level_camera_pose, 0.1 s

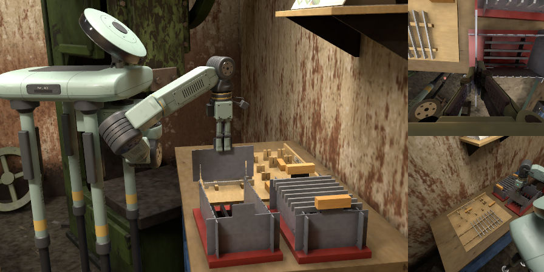R 48 387 1329, 1 100 0, 16 0 -99, 3. Base. Camera 630, -1 26 97, 100 3 0
R512597582501600500516500401003 B500500500

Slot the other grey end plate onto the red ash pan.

R512597582501600500515500401000
